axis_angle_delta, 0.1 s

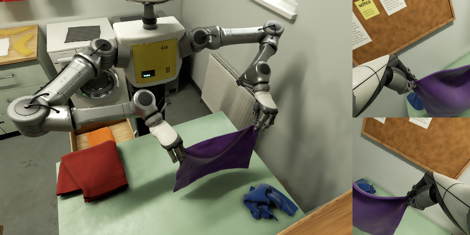R 599 -68 1132, 34 23 -91, 92 15 37, 0, tips 18 46 135, 26 54 136, 8 55 137, -11 52 131. L 592 288 1133, 35 -22 -91, -92 11 -37, 0, tips 17 -44 134, 26 -54 136, 8 -54 137, -11 -51 131. Base. Camera 913 -241 1748, -60 28 -75, 38 92 5

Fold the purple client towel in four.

right position: 0.0 0.0 0.0; rotation: 0.56 -0.37 0.74 0.1; gripper: 0.0; thumb: 0.6 4.2 -2.5; index: -0.8 -2.6 -1.4; middle: -0.3 -1.7 -0.9
left position: 0.0 0.0 0.0; thumb: 0.6 -4.1 -2.4; index: -0.8 2.6 -1.3; middle: -0.3 1.6 -0.9
base: 0.0 0.0 0.0
